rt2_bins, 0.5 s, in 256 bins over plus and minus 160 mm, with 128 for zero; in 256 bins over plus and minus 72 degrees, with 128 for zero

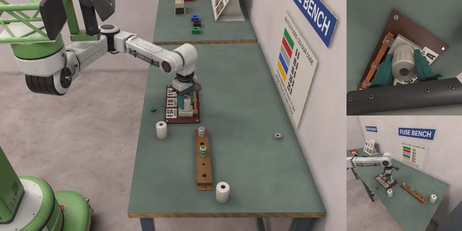R 762 189 62, 0 0 -100, -77 -64 0, 40. Base. Camera 722 -827 871, -1 76 -65, 100 -2 -4

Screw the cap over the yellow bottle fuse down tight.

0 127 128 128 128 128 22 169 128 128 128
